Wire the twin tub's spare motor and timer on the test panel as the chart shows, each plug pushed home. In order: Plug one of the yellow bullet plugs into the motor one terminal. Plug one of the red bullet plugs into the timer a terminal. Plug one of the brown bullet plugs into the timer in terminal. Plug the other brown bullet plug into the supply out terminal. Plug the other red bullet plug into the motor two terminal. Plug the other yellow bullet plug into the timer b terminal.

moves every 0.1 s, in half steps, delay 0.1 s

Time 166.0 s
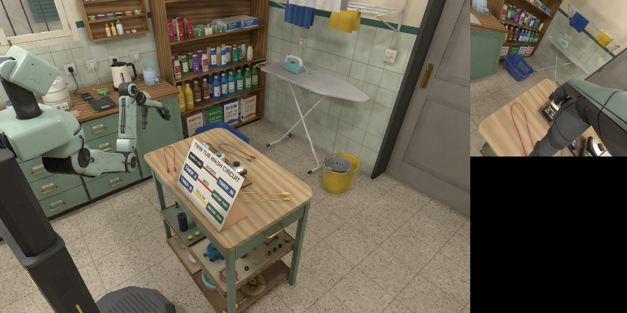C535 R389699615500600500564500577115t519487648i527625649m505626650r484626645e368710536

hold
Rm500498500
Ri497500500m500477498r500488501
Ri495500500m501448482r500451492
Ri493500499m502436455r502430465
Rm502455450r503441438
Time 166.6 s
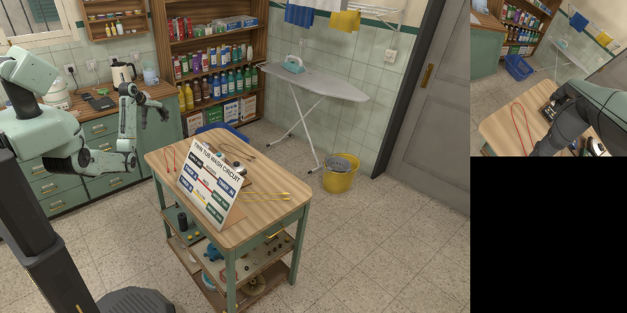C535 R389699615500600500564500577098t519487648i523624649m506584639r483591643e368710536

Rm502481465r503474446
Rm501496487r501495471
Rm500498492r500500491
Ri500501500m500500494
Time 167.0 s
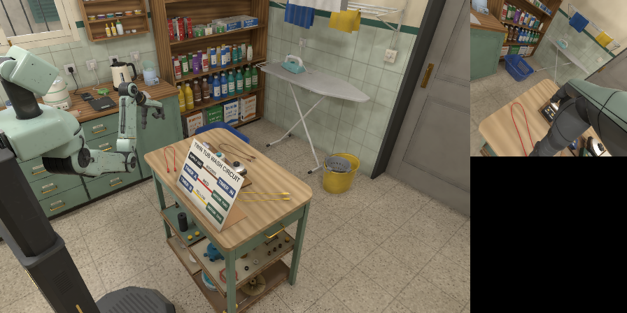C535 R389699615500600500564500577081t520487647i520621650m508553595r486548581e368710536

R494500497502498500500t500503501i500497500m500500496
R487500494502494498500t500507501i500493500
R475498488505488495500t500510501i500491500
R460498482509484493500t500511500i500491500
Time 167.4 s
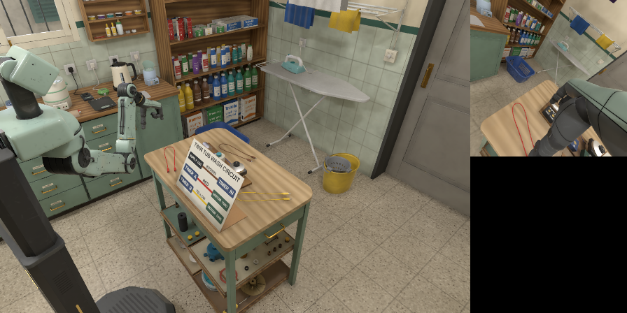C535 R387699614501600502561498579072t520492649i520615650m508553590r487548580e367710535

R445498474513478494500t500510500i500490500
R432496468517470492500t500510500i500490498
R418496464519464493500t500510500i500489492
R409498458519462495500t500510495i501490486
